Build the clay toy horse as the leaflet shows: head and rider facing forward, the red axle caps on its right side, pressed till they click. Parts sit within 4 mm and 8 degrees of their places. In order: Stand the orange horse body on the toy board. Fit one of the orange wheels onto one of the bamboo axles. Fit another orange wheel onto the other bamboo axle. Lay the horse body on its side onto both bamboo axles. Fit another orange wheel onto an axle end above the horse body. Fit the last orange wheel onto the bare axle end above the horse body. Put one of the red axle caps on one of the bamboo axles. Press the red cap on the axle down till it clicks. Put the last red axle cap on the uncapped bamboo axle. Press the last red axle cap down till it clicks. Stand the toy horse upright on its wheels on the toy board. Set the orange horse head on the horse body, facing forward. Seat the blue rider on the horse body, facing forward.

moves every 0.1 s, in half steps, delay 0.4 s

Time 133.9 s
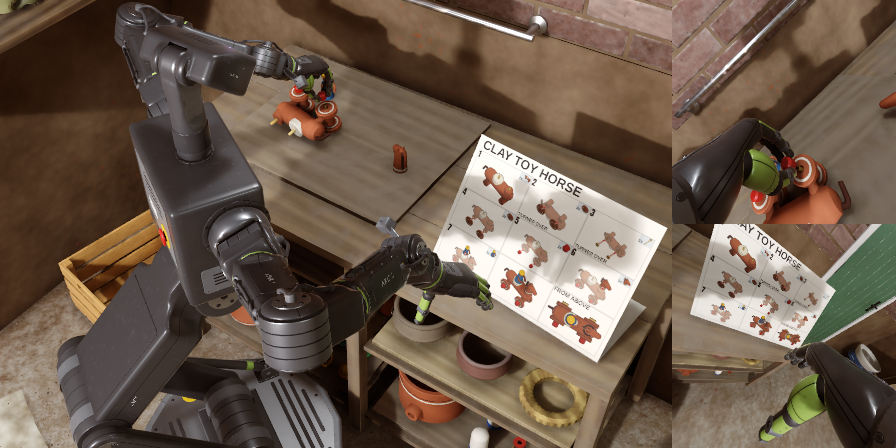C544 R540788500499600499591501541096t515488623i521606624m504606625r487607622l472604602e478714429 L481803686519596518427526437012t516468624i524442625m506441625r490457556l478458551e380741670

L503510500
L503510500
L503510500
L501508502
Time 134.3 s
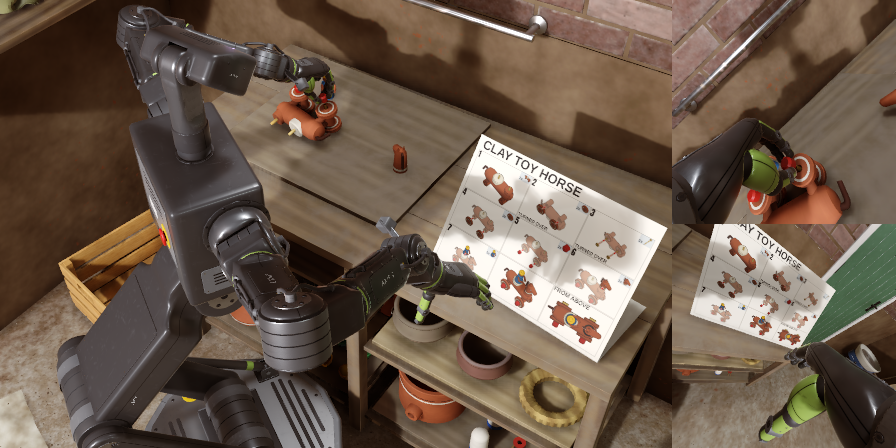C544 R540788500499600499591501541096t515488623i521606624m504606625r487607622l472604602e478714429 L481805687519596518427526437012t516468624i524442625m506441625r490457556l478458551e381743670

L501508502
L504510502
L504510502t500482494
L501508502
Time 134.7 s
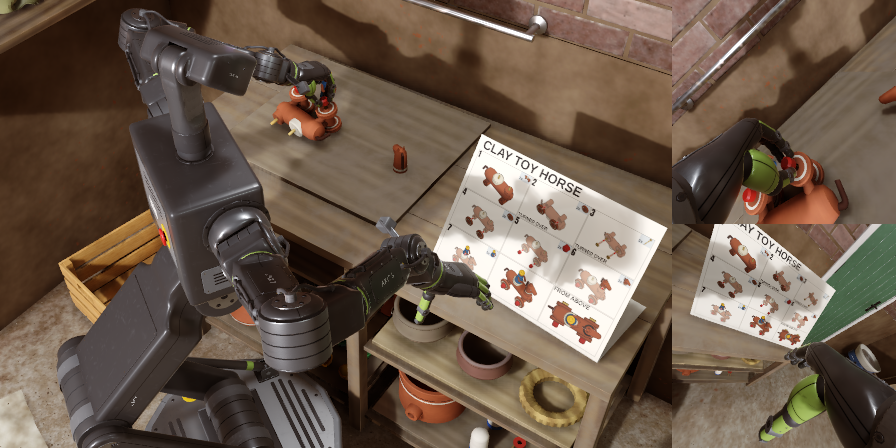C544 R540788500499600499591501541096t515488623i521606624m504606625r487607622l472604602e478714429 L482807687519596518427526437012t516468624i524442625m506441625r490457556l478458551e381745670

L501508502
L503508500
L503506500
L500498500
